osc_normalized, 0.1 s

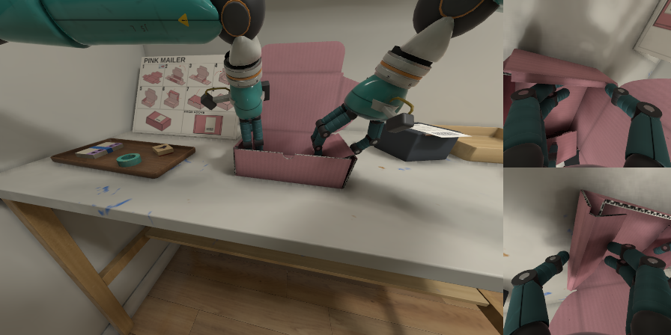R 556 -85 853, 28 30 -91, -28 93 22, 54, tips 0 -35 145, 12 37 146, -12 34 147. L 576 101 864, 51 2 -86, 82 30 50, 53, tips 0 36 146, 12 -34 146, -12 -34 147. Base. Head 12 28. Camera 190 19 988, 86 18 -47, 21 -98 0

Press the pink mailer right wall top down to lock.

[0.003, -0.013, 0.027, -0.050, -0.044, 0.043, 0.18, 0.000, 0.000, 0.000, 0.000, 0.000, 0.000, 0.000, 0.000, 0.000, 0.000, 0.000, 0.000, 0.000, 0.000, 0.000, 0.40, 0.000, 0.000, 0.000, 0.000, 0.000, 0.000, 0.000, 0.000, 0.000, 0.000, 0.000, 0.000, 0.000, 0.000]
